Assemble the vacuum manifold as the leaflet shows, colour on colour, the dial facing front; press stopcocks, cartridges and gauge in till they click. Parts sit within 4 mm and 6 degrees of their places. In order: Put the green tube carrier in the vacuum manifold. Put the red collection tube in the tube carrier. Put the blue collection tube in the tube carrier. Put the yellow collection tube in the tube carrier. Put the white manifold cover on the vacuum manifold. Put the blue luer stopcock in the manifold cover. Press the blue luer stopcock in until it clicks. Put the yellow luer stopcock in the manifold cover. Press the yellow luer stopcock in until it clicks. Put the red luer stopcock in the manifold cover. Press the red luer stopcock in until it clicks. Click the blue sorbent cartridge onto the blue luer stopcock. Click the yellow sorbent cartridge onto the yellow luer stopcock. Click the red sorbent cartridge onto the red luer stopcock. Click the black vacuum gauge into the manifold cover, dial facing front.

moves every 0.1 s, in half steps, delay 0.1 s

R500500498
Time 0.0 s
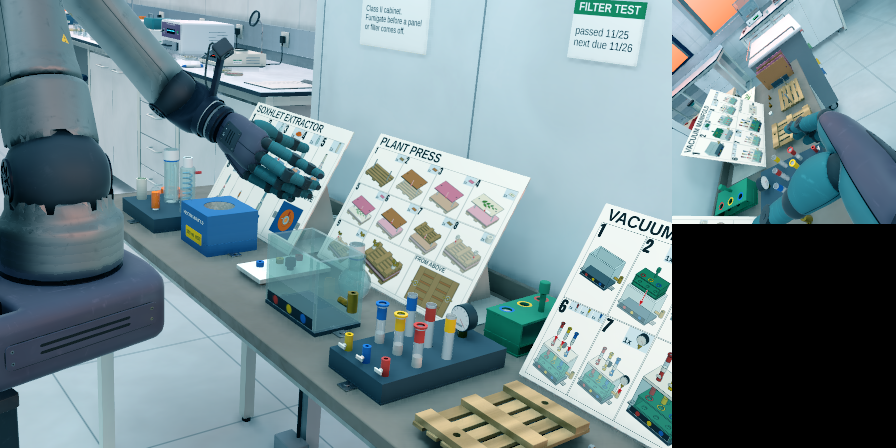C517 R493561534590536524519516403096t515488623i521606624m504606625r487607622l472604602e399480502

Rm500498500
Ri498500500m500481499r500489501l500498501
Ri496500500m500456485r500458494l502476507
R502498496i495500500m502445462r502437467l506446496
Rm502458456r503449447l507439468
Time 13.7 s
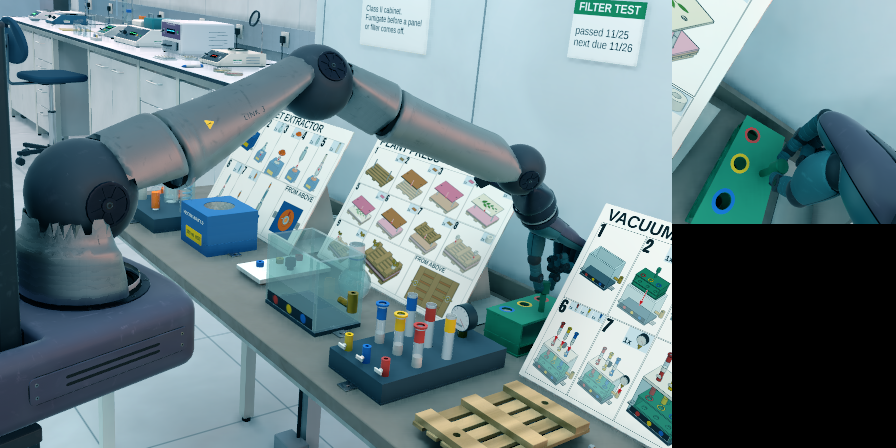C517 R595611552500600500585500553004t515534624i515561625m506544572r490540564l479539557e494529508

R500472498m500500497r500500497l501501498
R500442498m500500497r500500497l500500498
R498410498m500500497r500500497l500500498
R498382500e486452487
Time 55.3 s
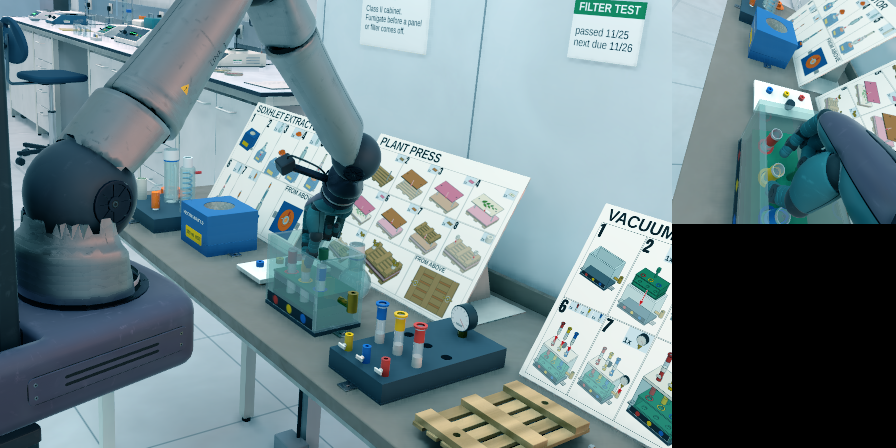C517 R495610567484599498484499599019t515524624i515570625m506544569r490541561l478539556e472493499

R500446500502502502500t500491500i500508500m500500502r500500504l500501503
R498420504502508504500m500500503r500500503l500500502
R495418511505518509500l500500501
R494434519508528513500r500499501
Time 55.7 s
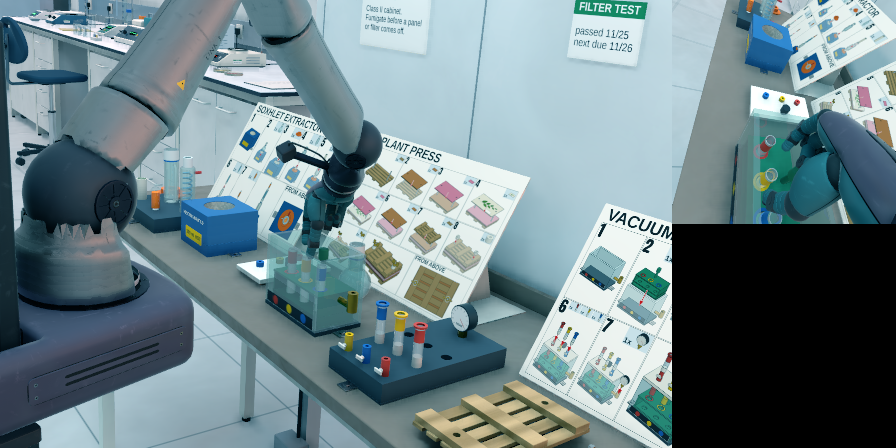C517 R495601568483598499486498599033t515514624i515580625m506543573r490541565l478539559e468488495

R493462525512536519500
R493482529514540520500r500499501
R491494529516542520500e514498484
R491498529518544518500
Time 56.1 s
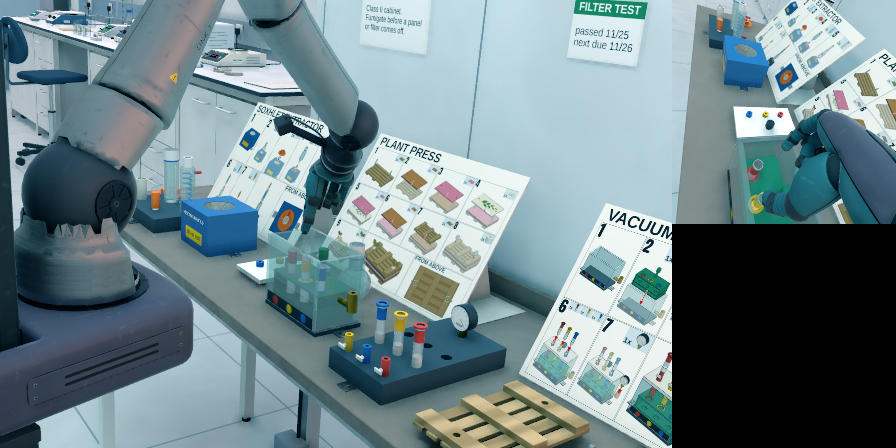C517 R493594573474596510507492599033t515513624i515580625m506543574r490540566l478539560e467486493

R489498529518544516500
R489500529520544514500
R487502530520542514500
R489502529519544512500
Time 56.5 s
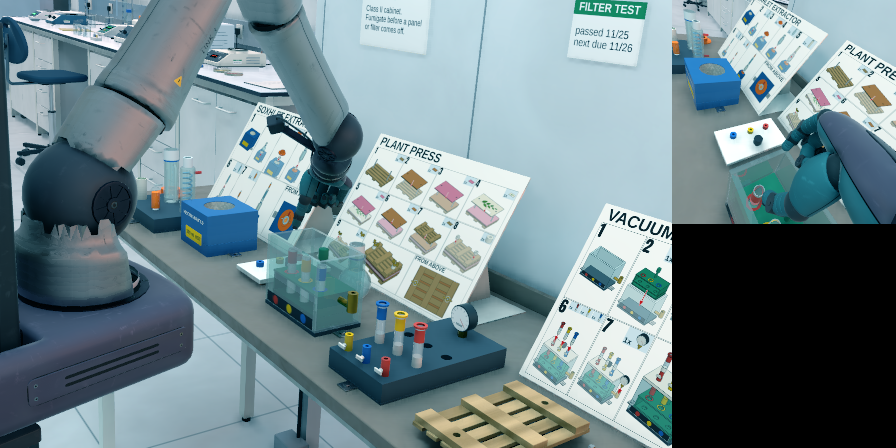C517 R491594579469591527532484593033t515513624i515580625m506543574r490540566l479539560e469486491

R489504527519544512500
R487504528519544510500
R487504530519546510500
R489504529519546508500
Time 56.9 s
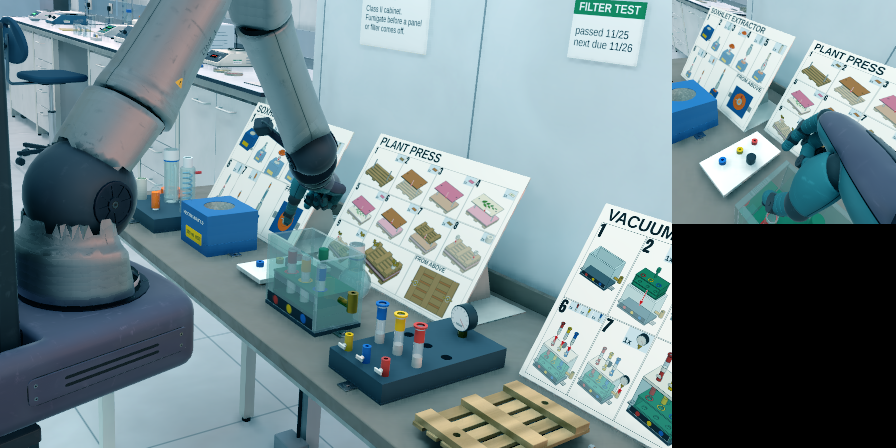C517 R490595584471586541552478583033t515513624i515580625m506543574r490540566l479539560e467487493

R489504529519548506500
R491504529517548504500e411518563
R489504529516548502500e404522561
R489506529514548502500
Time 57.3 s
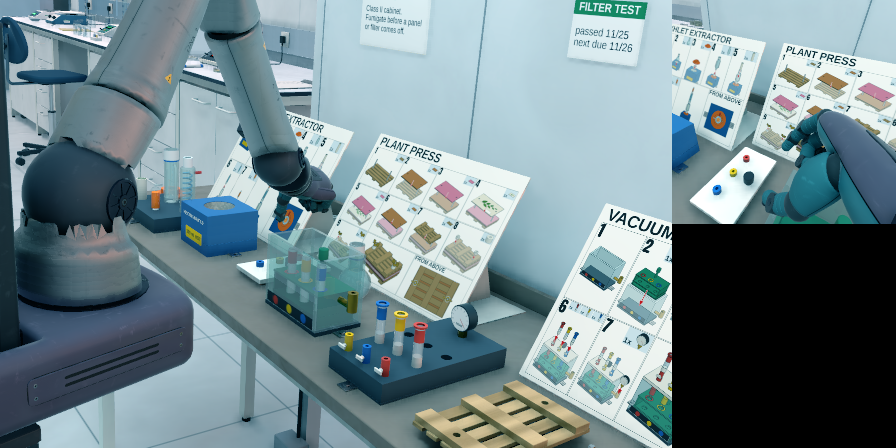C517 R488596590480580556572473564033t515513624i515580625m506543574r490540566l479539560e456489502

R487506530514548502500
R489506529514550502500
R489506529512550503500
R491508529510550503500
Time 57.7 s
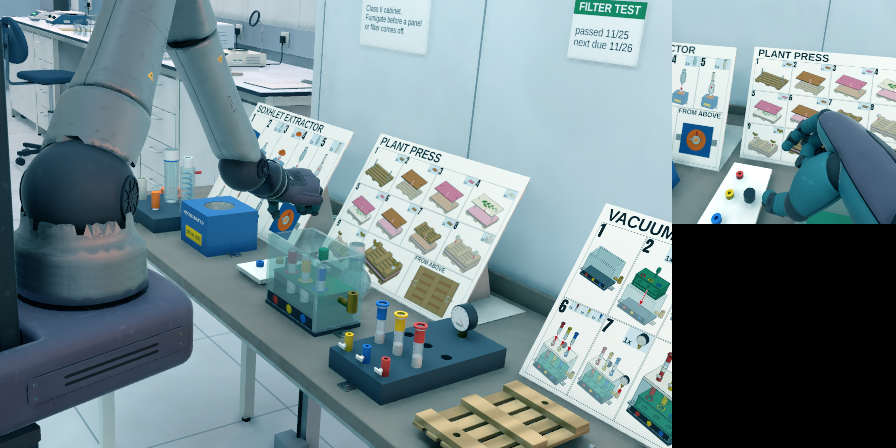C517 R487597596497575566588470537033t515513624i515580625m506543574r490540566l479539560e436495512

R491510527508550503500
R491510527509550505500
R489510527507550505500
R491510525505550507500
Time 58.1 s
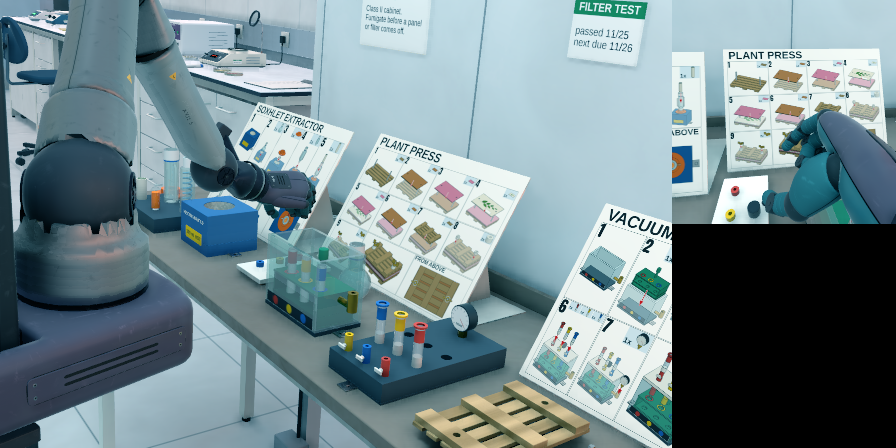C517 R486599601515572568595471510033t515513624i515580625m506543574r490540566l479539560e421502518

R493512523503550510500
R494516521503548512500
R496518519502548514500
R498520516502548516500
